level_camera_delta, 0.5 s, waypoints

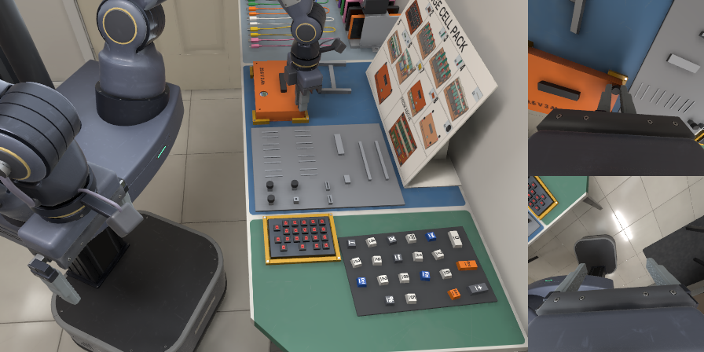R -210 500 276, 0 100 0, -40 0 -92, 110. L 99 726 831, 0 100 0, 32 0 -95, 14. Base. Camera 777, 1 77 63, 100 -1 0

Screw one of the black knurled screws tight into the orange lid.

L500501500500633500486 B500500500
